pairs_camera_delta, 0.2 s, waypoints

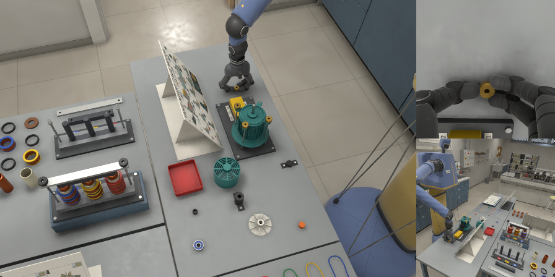R 127 -223 1777, 3 55 83, 97 -23 11, 12, tips 0 -19 158, 15 16 160, -15 15 160. Base. Camera 1357, 0 -56 -83

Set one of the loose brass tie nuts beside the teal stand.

position x=+0 y=+0 z=+1 rotation rx=+0.0 ry=+0.0 rz=+0.1 grip=+2 thumb thumb_x=+0 thumb_y=-2 thumb_z=+0 index index_x=+0 index_y=+2 index_z=+0 middle middle_x=+0 middle_y=+2 middle_z=+0 | base forward=+0 left=+0 turn_left=+0.0
